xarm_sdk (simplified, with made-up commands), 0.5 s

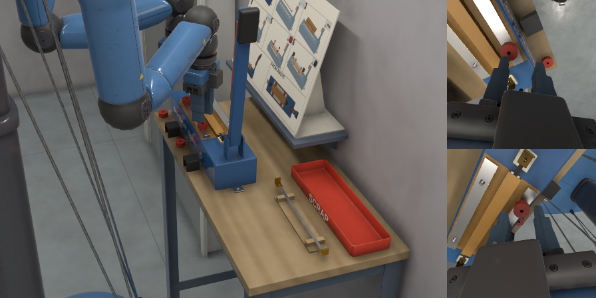R 366 -12 124, 0 -1 -100, -82 -58 0, 33. L 383 138 122, 0 0 -100, -68 73 0, 33. Base. Camera -326 -1362 974, 41 74 -53, 88 -48 0
right.set_servo_cartesian([365.6, -12.2, 123.6, 179.8, -0.3, -54.8])
right.set_gripper_position(301)
left.set_servo_cartesian([382.8, 137.9, 122.3, 179.9, 0.0, -137.1])
left.set_gripper_position(301)
base.move(0.0, 0.0, 0.0)

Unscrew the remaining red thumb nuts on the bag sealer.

right.set_servo_cartesian([365.3, -12.0, 123.5, 179.8, -0.3, -54.8])
left.set_servo_cartesian([387.3, 117.4, 122.9, 180.2, -0.1, -172.4])
base.move(-0.1, -0.1, 0.0)
